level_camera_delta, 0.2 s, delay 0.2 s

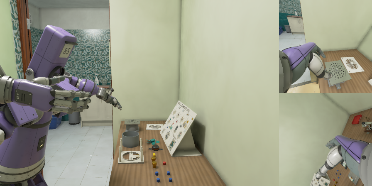R -180 76 554, 61 -2 79, 74 36 -56, 96, tips 15 -12 123, 21 106 124, 4 106 125, -13 107 122. L -159 397 1663, 65 76 3, 5 0 -100, 40, tips 15 -9 124, 15 -84 125, 6 -43 74, -10 -40 66. Base. Camera 1455, 0 16 99, 100 1 0

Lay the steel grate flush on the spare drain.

done
